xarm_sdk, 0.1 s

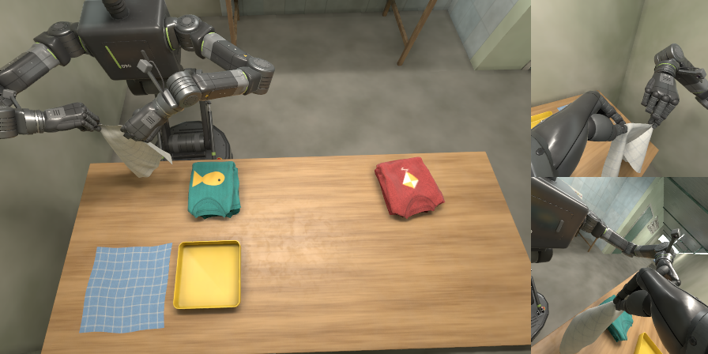R 433 -36 364, -15 30 -94, -40 85 33, 0, tips 7 44 124, 17 50 125, 6 46 62, -10 43 56, -22 42 51. L 472 67 394, -26 -73 -63, -90 42 -12, 0, tips 16 -41 125, 17 -51 125, 7 -45 63, -10 -43 56, -22 -42 51. Base. Camera 969 443 1074, -42 2 -91, 7 100 -1
right.set_servo_cartesian([432.6, -36.1, 363.7, 160.5, -0.3, -154.9])
right.set_gripper_position(0)
right.move_thumb(7.1, 43.9, 124.4)
right.move_index(16.8, 49.9, 125.2)
right.move_middle(6.2, 45.8, 62.2)
right.move_ring(-10.0, 42.5, 55.8)
right.move_little(-21.8, 41.9, 50.7)
left.set_servo_cartesian([471.8, 66.9, 393.7, -169.7, -49.9, -122.8])
left.set_gripper_position(0)
left.move_thumb(15.5, -40.7, 125.5)
left.move_index(16.7, -50.7, 125.4)
left.move_middle(6.6, -44.7, 62.7)
left.move_ring(-10.0, -43.0, 55.9)
left.move_little(-21.8, -41.9, 51.2)
base.move(0.0, 0.0, 0.0)

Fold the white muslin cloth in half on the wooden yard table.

right.set_servo_cartesian([434.9, -38.2, 366.9, 159.5, 0.1, -159.4])
right.set_gripper_position(4)
right.move_thumb(17.5, 68.0, 115.6)
right.move_index(21.1, 29.5, 115.9)
right.move_middle(6.4, 45.3, 62.4)
right.move_ring(-10.1, 42.8, 55.5)
right.move_little(-21.4, 41.9, 50.7)
left.set_servo_cartesian([469.8, 66.4, 404.3, -168.4, -47.6, -120.3])
left.move_thumb(17.9, -66.3, 114.7)
left.move_index(21.6, -27.8, 114.5)
left.move_middle(6.6, -44.7, 62.6)
left.move_ring(-10.1, -43.3, 55.7)
left.move_little(-21.3, -41.1, 51.4)
